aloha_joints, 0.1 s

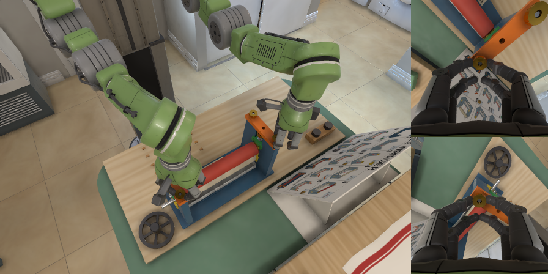R joints -8 25 54 31 124 142 -85, 618 -122 230, -1 0 -100, -79 -61 1, 19, tips 18 -17 146, 18 18 147, -18 6 143, -18 -8 143. L joints -2 33 37 43 119 149 77, 639 176 232, 0 0 -100, -72 70 0, 20, tips 19 18 146, 18 -18 146, -18 -11 144, -18 11 144. Torso joints 838. Base. Camera 851 -181 800, -48 26 -83, 51 86 -3
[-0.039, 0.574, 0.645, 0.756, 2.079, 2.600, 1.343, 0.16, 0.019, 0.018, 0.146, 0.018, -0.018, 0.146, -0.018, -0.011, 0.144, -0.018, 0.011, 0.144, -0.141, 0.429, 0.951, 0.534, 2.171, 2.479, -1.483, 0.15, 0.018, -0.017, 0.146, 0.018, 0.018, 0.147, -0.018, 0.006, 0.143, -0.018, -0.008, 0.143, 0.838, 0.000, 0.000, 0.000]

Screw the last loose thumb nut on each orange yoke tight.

[-0.052, 0.584, 0.694, 0.662, 2.138, 2.524, 0.911, 0.03, 0.019, 0.004, 0.141, 0.018, 0.000, 0.139, -0.018, -0.001, 0.140, -0.018, 0.001, 0.140, -0.143, 0.488, 0.818, 0.637, 2.143, 2.523, -1.007, 0.03, 0.018, -0.008, 0.143, 0.018, 0.002, 0.141, -0.018, 0.002, 0.141, -0.018, -0.004, 0.141, 0.838, 0.000, 0.000, 0.000]
